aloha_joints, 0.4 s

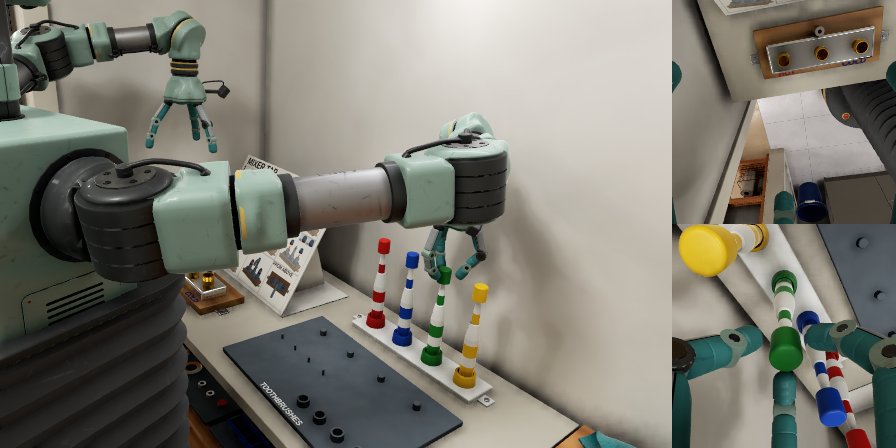R joints 101 48 -100 73 -117 108 71, 575 -384 207, 0 1 -100, -14 99 1, 36, tips 0 -25 145, 23 13 145, -22 13 145. L joints 114 35 -101 71 -116 123 -98, 576 271 338, 0 0 -100, 0 -100 0, 142, tips 0 82 147, 71 -41 147, -71 -41 147. Torso joints 376. Base. Camera -285 -644 593, 81 47 -34, 52 -85 7
[1.990, 0.619, -1.762, 1.237, -2.017, 2.151, -1.708, 1.00, 0.000, 0.082, 0.147, 0.071, -0.041, 0.147, -0.071, -0.041, 0.147, 1.757, 0.845, -1.753, 1.267, -2.038, 1.889, 1.237, 0.25, 0.000, -0.025, 0.145, 0.023, 0.013, 0.145, -0.022, 0.013, 0.145, 0.376, 0.000, 0.000, 0.000]

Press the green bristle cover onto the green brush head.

[1.990, 0.619, -1.761, 1.238, -2.017, 2.151, -1.706, 1.00, 0.000, 0.082, 0.147, 0.071, -0.041, 0.147, -0.071, -0.041, 0.147, 1.897, 0.883, -1.774, 1.377, -2.046, 2.022, 1.240, 0.56, 0.000, -0.048, 0.146, 0.042, 0.024, 0.146, -0.041, 0.024, 0.146, 0.376, 0.000, 0.000, 0.000]
